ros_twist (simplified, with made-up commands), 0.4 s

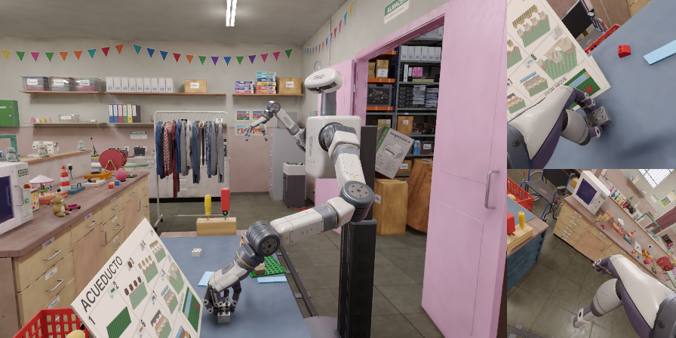R 340 -477 451, 0 0 -100, 100 0 0, 96, tips 15 -12 123, 21 106 124, 4 106 125, -13 107 122, -28 104 102. L 516 622 40, 0 0 -100, -100 -7 0, 27, tips 15 -25 124, 24 -66 126, 6 -67 125, -10 -40 59, -21 -41 54. Base. Camera 491 1399 522, -7 -99 -13, -100 7 0

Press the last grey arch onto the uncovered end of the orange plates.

right_twist: {linear: {x: 0.000, y: 0.000, z: 0.000}, angular: {x: 0.00, y: 0.00, z: 0.00}}
right_gripper: {position: 0.096}
right_thumb: {thumb_x: 0.000, thumb_y: 0.000, thumb_z: 0.000}
right_index: {index_x: 0.000, index_y: 0.000, index_z: 0.000}
right_middle: {middle_x: 0.000, middle_y: 0.000, middle_z: 0.000}
right_ring: {ring_x: 0.000, ring_y: 0.000, ring_z: 0.000}
right_little: {little_x: 0.000, little_y: 0.000, little_z: 0.000}
left_twist: {linear: {x: -0.044, y: -0.111, z: 0.080}, angular: {x: 0.00, y: 0.00, z: 0.08}}
left_gripper: {position: 0.012}
left_thumb: {thumb_x: 0.000, thumb_y: 0.000, thumb_z: 0.000}
left_index: {index_x: -0.002, index_y: 0.003, index_z: -0.001}
left_middle: {middle_x: 0.000, middle_y: 0.000, middle_z: 0.000}
left_ring: {ring_x: 0.000, ring_y: -0.002, ring_z: -0.004}
left_little: {little_x: -0.001, little_y: -0.003, little_z: -0.005}
cmd_vel: {linear: {x: 0.000, y: 0.000}, angular: {z: 0.000}}
